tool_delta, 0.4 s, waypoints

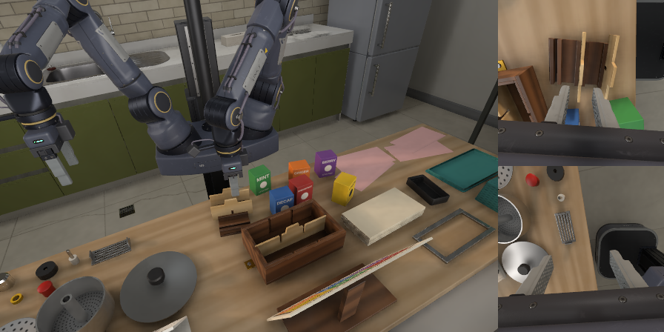R -450 347 509, 0 100 0, -34 1 94, 76. L -76 482 572, 0 100 1, -18 -1 98, 30. Base. Camera 599, -4 58 81, 100 7 0

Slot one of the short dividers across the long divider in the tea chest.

R500500500 L499499540501501499500
